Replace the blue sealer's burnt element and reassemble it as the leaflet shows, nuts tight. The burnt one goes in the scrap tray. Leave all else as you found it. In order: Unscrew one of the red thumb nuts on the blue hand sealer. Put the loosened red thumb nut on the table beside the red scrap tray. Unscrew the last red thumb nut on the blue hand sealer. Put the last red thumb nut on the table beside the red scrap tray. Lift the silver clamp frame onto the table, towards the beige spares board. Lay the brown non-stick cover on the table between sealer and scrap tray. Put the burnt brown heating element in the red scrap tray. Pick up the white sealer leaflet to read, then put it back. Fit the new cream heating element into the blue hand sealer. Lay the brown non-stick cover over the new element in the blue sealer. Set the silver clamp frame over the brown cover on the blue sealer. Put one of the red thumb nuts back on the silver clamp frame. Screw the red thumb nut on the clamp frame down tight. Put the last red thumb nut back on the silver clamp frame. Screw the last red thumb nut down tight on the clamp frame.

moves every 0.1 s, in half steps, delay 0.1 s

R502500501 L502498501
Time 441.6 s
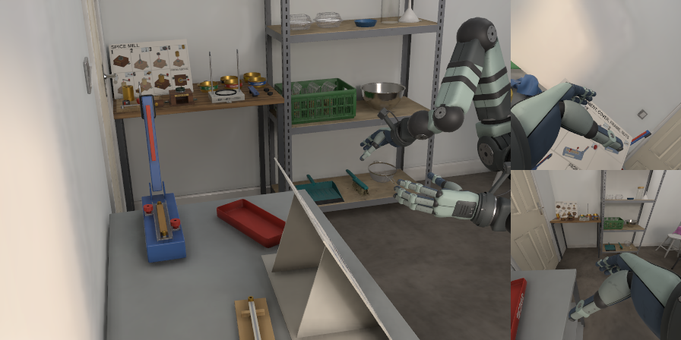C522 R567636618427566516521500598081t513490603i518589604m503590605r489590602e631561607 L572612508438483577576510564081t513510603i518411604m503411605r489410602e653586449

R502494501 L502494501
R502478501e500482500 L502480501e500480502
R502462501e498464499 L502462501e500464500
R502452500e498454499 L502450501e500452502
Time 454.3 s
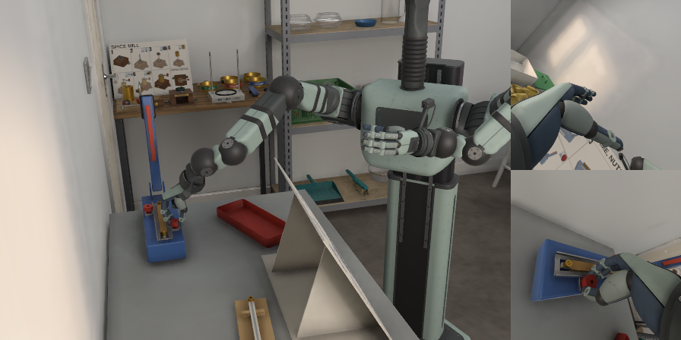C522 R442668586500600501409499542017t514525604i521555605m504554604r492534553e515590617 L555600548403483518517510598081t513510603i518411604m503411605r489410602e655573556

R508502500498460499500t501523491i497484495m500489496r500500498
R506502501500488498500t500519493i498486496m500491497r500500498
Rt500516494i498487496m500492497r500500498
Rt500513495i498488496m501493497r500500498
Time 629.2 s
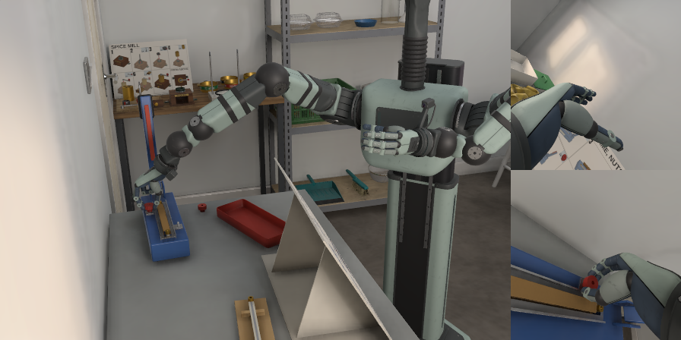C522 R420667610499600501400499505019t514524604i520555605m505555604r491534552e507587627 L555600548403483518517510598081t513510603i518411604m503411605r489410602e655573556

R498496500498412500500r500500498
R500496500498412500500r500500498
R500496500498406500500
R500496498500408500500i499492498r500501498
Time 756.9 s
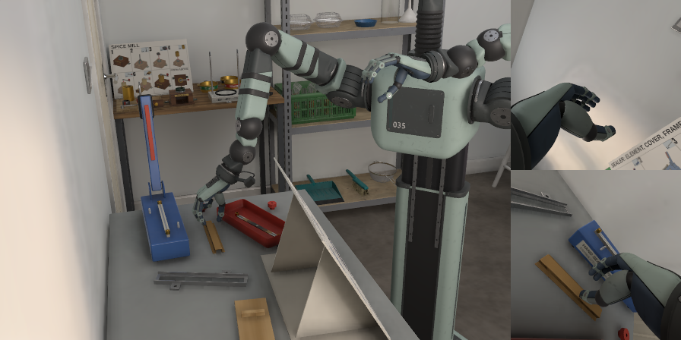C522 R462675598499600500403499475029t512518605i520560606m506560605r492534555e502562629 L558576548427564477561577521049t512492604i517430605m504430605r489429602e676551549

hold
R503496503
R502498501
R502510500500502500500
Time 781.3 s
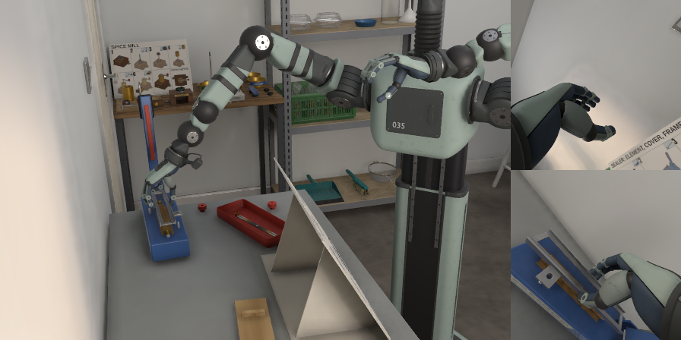C522 R430661599500600500404500472035t513512605i520560606m506560605r492536547e498565635 L557576548427564477561577521049t512492604i517430605m504430605r489429602e676551549

hold
Rt500514497i500493498
hold
R502498500
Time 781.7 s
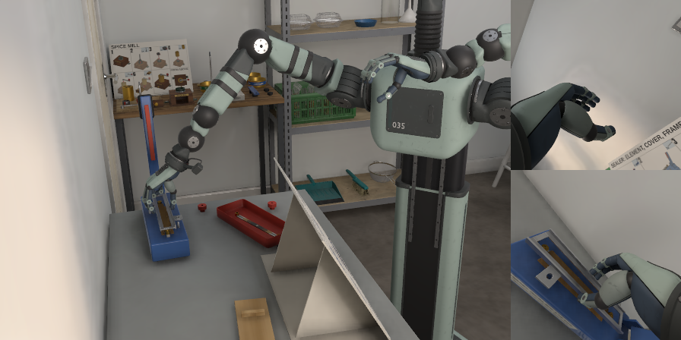C522 R430663599500600499404500473035t513512605i520560606m506560605r492536547e497566635 L557576548427564477561577521049t512492604i517430605m504430605r489429602e676551549

hold
R504500501
R504502501
R502506501
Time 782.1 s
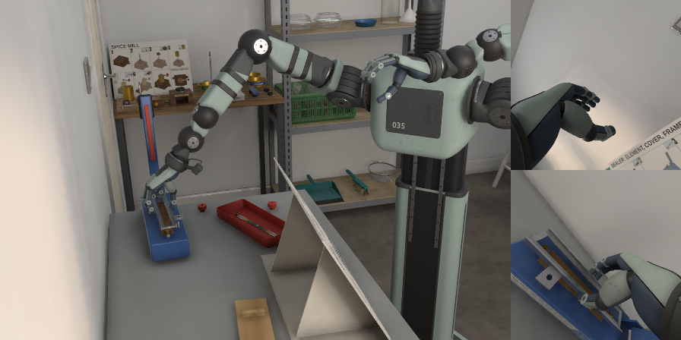C522 R430664599500600499404500473035t512512604i520560605m506560605r492536547e497567635 L557576548427564477561577521049t512492604i517430605m504430605r489429602e676551549

R502508501
R502506501
R502502501
hold
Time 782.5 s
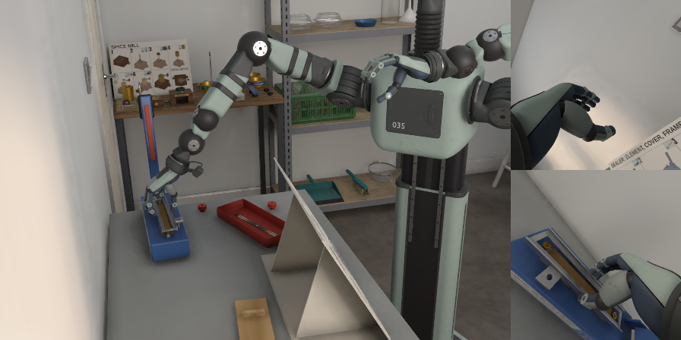C522 R430666599500600499404500473035t512512604i520560605m506560605r492536547e496568634 L557576548427564477561577521049t512492604i517430605m504430605r489429602e676551549

hold
R504498501
Rt502514498i499494499m499492497
hold
R503498503
R500498502
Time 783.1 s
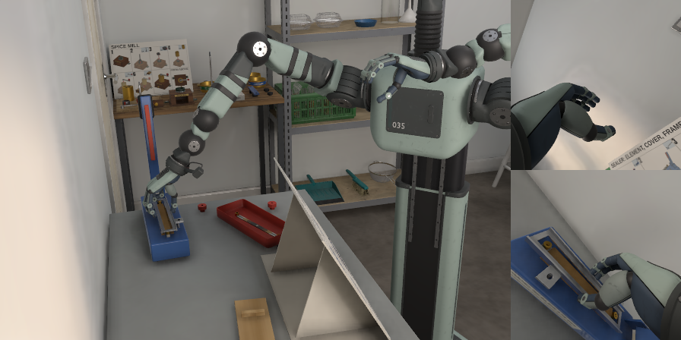C522 R430666599500600499404500473035t513512604i520560605m505560605r492536547e496568634 L557576548427564477561577521049t512492604i517430605m504430605r489429602e676551549

hold
R500498500
R500498498
R501498498
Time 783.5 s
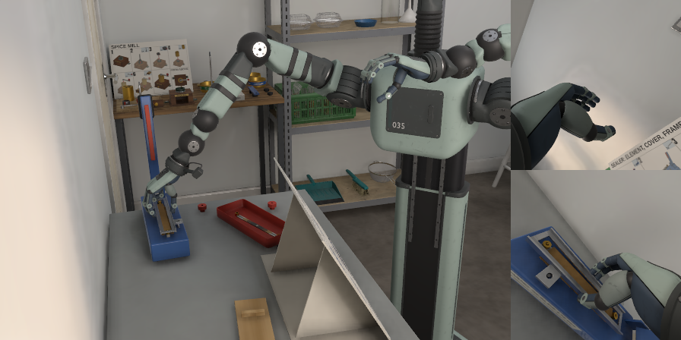C522 R430666599500600499404500472035t513512604i520560605m505560605r492536547e496568634 L557576548427564477561577521049t512492604i517430605m504430605r489429602e676551549

R506496499
hold
R506496501
R505498503
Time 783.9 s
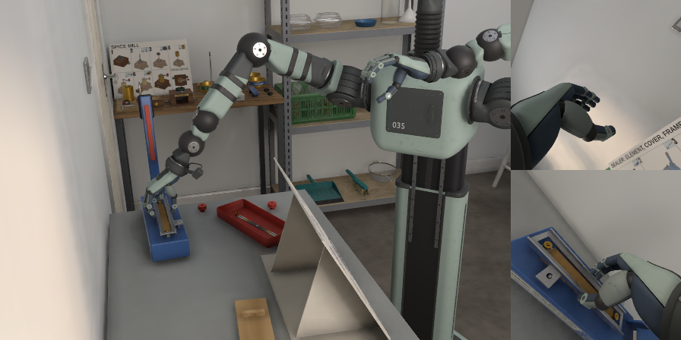C522 R430667599500600499404500473035t513512604i520560605m505560605r492536547e496568634 L557576548427564477561577521049t512492604i517430605m504430605r489429602e676551549

hold
R503498503
R502498501t500515499
hold
hold
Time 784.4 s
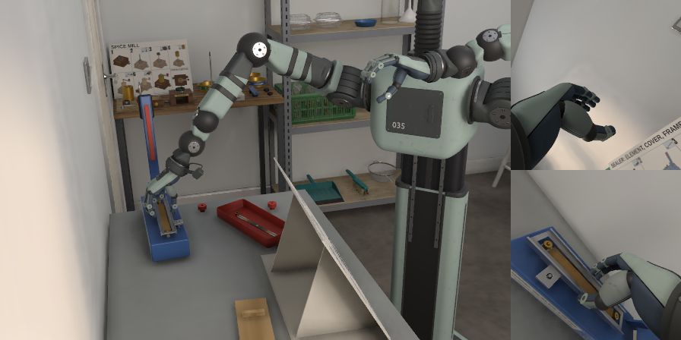C522 R430667599500600499404500472035t513512604i520560605m505560605r492536547e496569634 L557576548427564477561577521049t512492604i517430605m504430605r489429602e676551549

hold
R502500501
R502504501
R502508501
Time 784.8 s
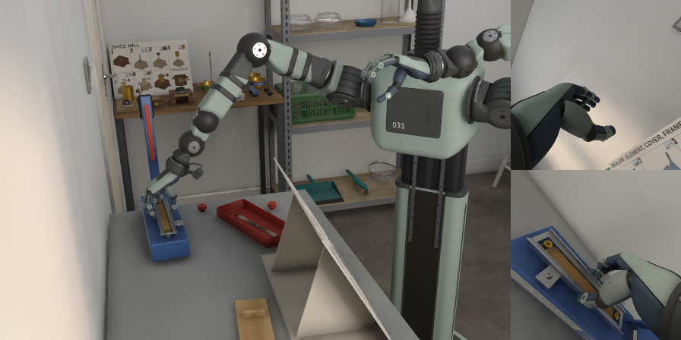C522 R430667599500600499404500473035t513512605i520560605m505560605r492536547e496569634 L557576548427564477561577521049t512492604i517430605m504430605r489429602e676551549

R502508501
R502506501
R502504501
hold
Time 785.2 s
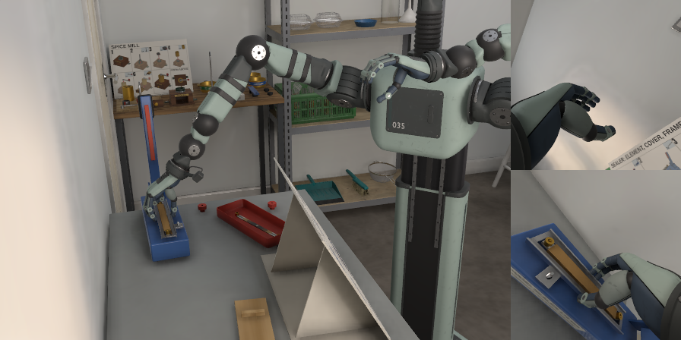C522 R430669599500600499404500473035t513512605i520560605m505560605r492536547e495570634 L557576548427564477561577521049t512492604i517430605m504430605r489429602e676551549

hold
hold
Rt500507499i500497499m500496499
Rt499500500i500499500m500499500
Rt500499500i500501500m500501500
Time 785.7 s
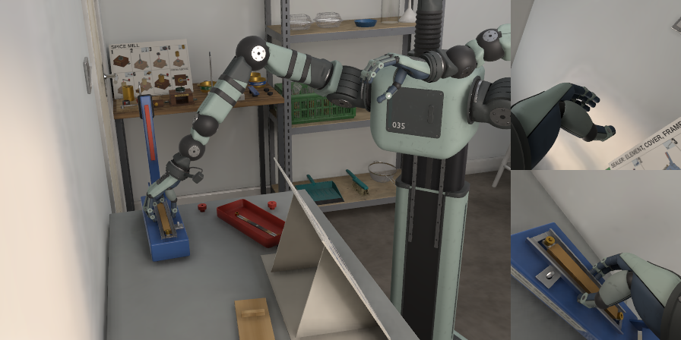C522 R430670599500600499404500473036t513512605i520560605m505560605r492536547e495571634 L557576548427564477561577521049t512492604i517430605m504430605r489429602e676551549

hold
Rt500499500i500501500m500501500
Ri500501500m500501500
Rt500496500i500505500m500505500
Rt500495500i500509500m500509500r500499504
Rt500498500r500498505
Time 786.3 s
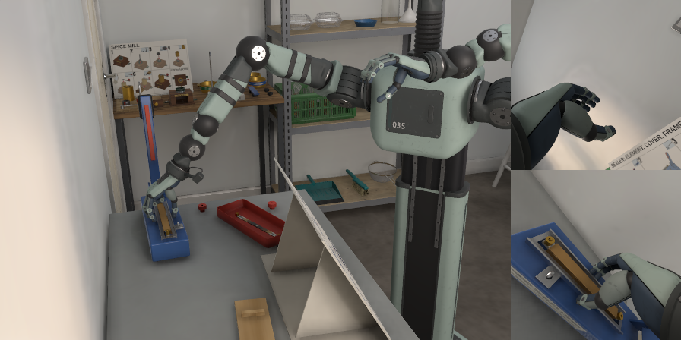C522 R430670599500600499404500473042t513509605i520563605m505563605r492536547e495571634 L557576548427564477561577521049t512492604i517430605m504430605r489429602e676551549

Ri500504500r500498505
R502494500t500502499r500499504
R502488501r500500503
R502478501
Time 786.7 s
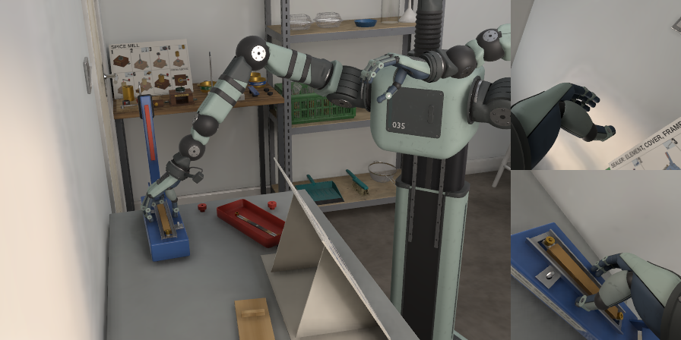C522 R430669599500600499404500472051t513507605i520570605m505571605r492534553e495570634 L557576548427564477561577521049t512492604i517430605m504430605r489429602e676551549

R504468501r500500501
R515460521500508500500
R532460558500524500500
R547470585500536500500
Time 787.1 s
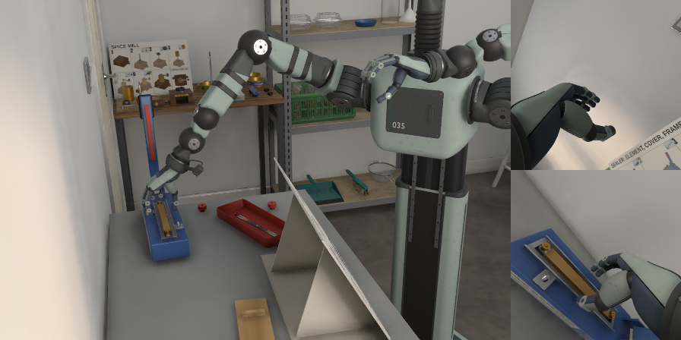C522 R431664601500600499403500475050t513508604i520570605m505571605r492534555e497566636 L557576548427564477561577521049t512492604i517430605m504430605r489429602e676551549

R552484599500542500500
R553494600500542500500
R552500599502540500500
R552508597502542500500
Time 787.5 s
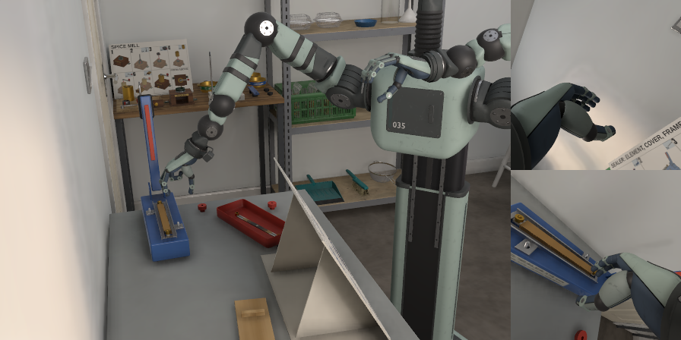C522 R441660620499600499400499503050t513508604i520570605m505571605r492534555e501556644 L558576548427564477560577521049t512492604i517430605m504430605r489429602e676551549

R551522593500546500500e496500519
R540548575500548500500
R521580544501546498500
R509578519501534498500
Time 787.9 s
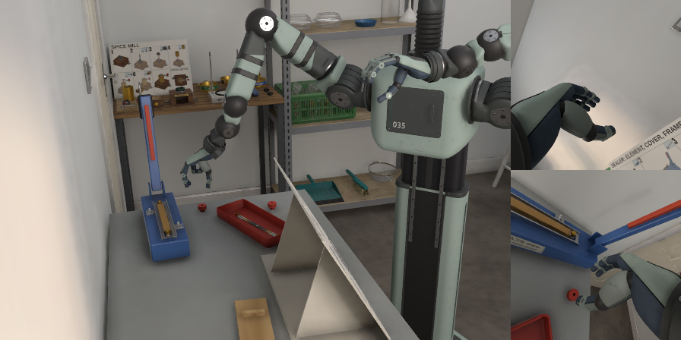C522 R451665639499600499406499535050t513508604i520570605m505571605r492534555e501556647 L558576548427564477560577521049t512492604i517430605m504430605r489429602e676551549

R503542505502518500500
R502508501
hold
hold
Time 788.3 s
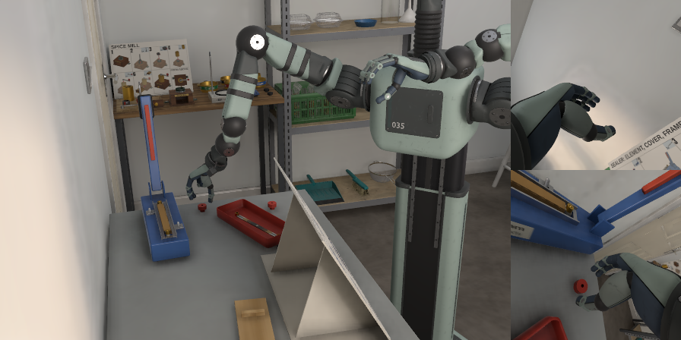C522 R451676641500600500413500550050t513508604i520570605m505571605r492534555e496565642 L557576547427564477561577521049t512492604i517430605m504430605r489429602e676551549

hold
hold
R499500496
hold
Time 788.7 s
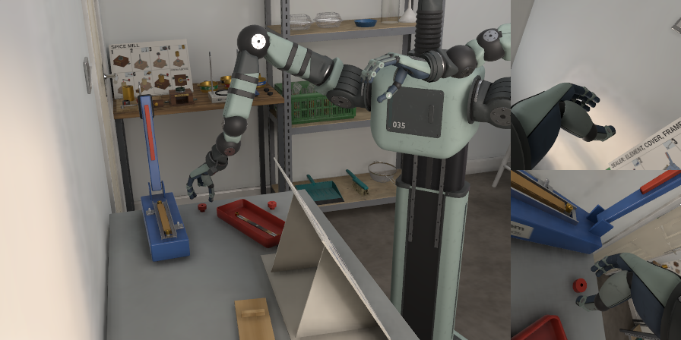C522 R451676641500600500413500549050t513508604i520570605m505571605r492534555e496565642 L557576548427564477561577521049t512492604i517430605m504430605r489429602e676551549

hold
hold
R501510504t500504500i500497500m500496500
R499522504499500502500t500506500i500495500m500495500
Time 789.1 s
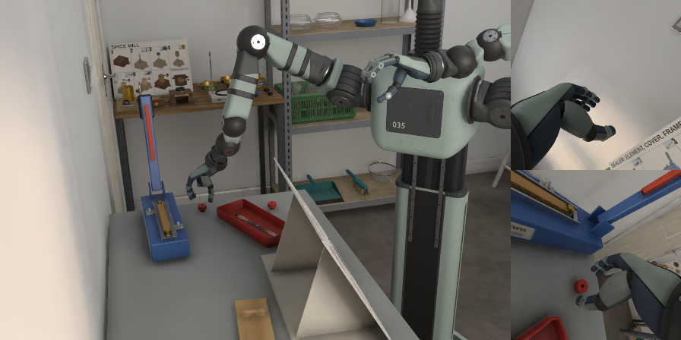C522 R451676640500600500413500549050t513508604i520570605m505571605r492534555e496565642 L557576548427564477561577521049t512492604i517430605m504430605r489429602e676551549

R499526502m500495500
R500522500t500501500i500499500m500499500
R502516500t500505500i499497500m500497500
R504510501t500500501i500498500m500498500
